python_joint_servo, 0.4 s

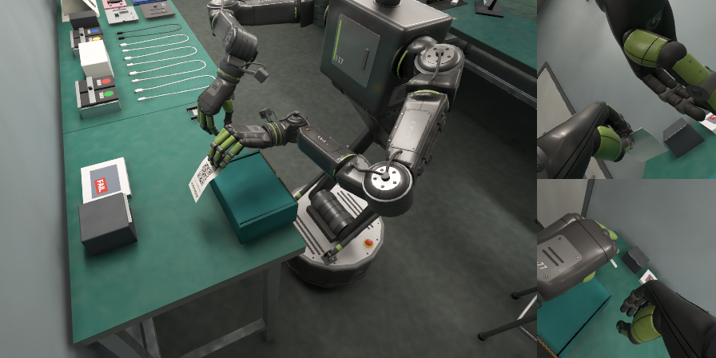R joints 85 27 -80 108 -122 86 -112, 487 -33 173, -7 -1 -100, 98 19 -8, 14, tips 15 33 125, 21 61 125, 4 61 125, -12 62 122, -27 64 109. L joints 68 34 -95 118 -29 -88 91, 551 83 189, 83 7 -55, -55 7 -83, 0, tips 15 -41 123, 21 -52 125, 4 -55 124, -12 -53 120, -28 -52 110. Torso joints 399. Base. Camera 702 618 727, -33 -58 -75, -88 47 1
right.servo_j([1.484, 0.480, -1.402, 1.886, -2.137, 1.502, -1.956])
right.gripper.move(0.014)
right.move_thumb(0.015, 0.033, 0.125)
right.move_index(0.021, 0.061, 0.125)
right.move_middle(0.004, 0.061, 0.125)
right.move_ring(-0.012, 0.062, 0.122)
right.move_little(-0.027, 0.064, 0.109)
left.servo_j([1.180, 0.591, -1.654, 2.066, -0.499, -1.533, 1.581])
left.gripper.move(0.000)
left.move_thumb(0.015, -0.041, 0.123)
left.move_index(0.021, -0.052, 0.125)
left.move_middle(0.004, -0.055, 0.124)
left.move_ring(-0.012, -0.053, 0.120)
left.move_little(-0.028, -0.052, 0.110)
torso.move(0.399)
base.move(0.000, 0.000, 0.000)

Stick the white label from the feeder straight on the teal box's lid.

right.servo_j([1.488, 0.437, -1.407, 1.870, -2.141, 1.517, -1.934])
right.move_thumb(0.015, 0.032, 0.124)
right.move_index(0.021, 0.062, 0.125)
left.servo_j([1.056, 0.692, -1.740, 2.295, -0.770, -1.712, 1.675])
left.move_thumb(0.016, -0.048, 0.120)
left.move_index(0.020, -0.046, 0.122)
left.move_middle(0.004, -0.052, 0.123)
left.move_ring(-0.011, -0.053, 0.121)
torso.move(0.398)
